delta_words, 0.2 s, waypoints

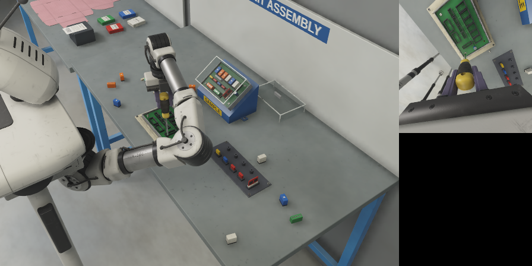R -131 843 1068, 1 100 -1, 97 0 24, 31. Base. Camera 1044, -1 68 74, 100 1 0

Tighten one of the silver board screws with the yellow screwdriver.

R right 1 ccw 30 close 10
